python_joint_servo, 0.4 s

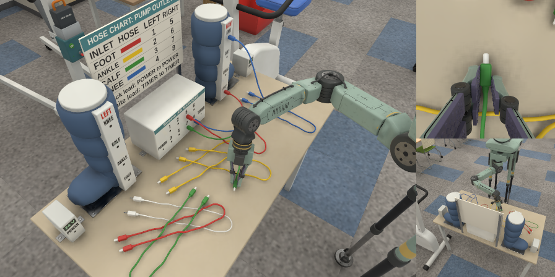R joints 34 82 -89 106 93 -81 -42, 657 223 24, -11 24 -97, 91 41 0, 13. Torso joints 618. Base. Camera 411 758 913, 37 -54 -76, -81 -59 2
arm.servo_j([0.587, 1.438, -1.560, 1.859, 1.622, -1.422, -0.737])
arm.gripper.move(0.013)
torso.move(0.618)
base.move(0.000, 0.000, 0.000)

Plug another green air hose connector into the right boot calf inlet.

arm.servo_j([0.591, 1.503, -1.457, 1.861, 1.712, -1.504, -0.690])
arm.gripper.move(0.006)
torso.move(0.620)
